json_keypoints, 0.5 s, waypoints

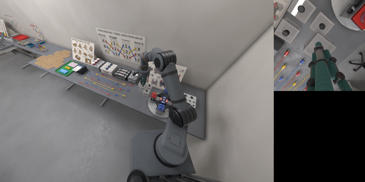R 617 76 957, 1 0 -100, -59 -81 -1, 19. Base. Camera 15 165 1632, 61 -3 -79, -5 -100 0
{"arm": {"points": [615.7, 76.4, 1076.6, 628.7, 91.6, 956.7, 605.9, 60.4, 956.5]}, "base": [0.0, 0.0, 0.000]}

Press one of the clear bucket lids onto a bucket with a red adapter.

{"arm": {"points": [514.1, -20.5, 1149.2, 523.9, -7.9, 1029.1, 504.6, -34.3, 1029.3]}}
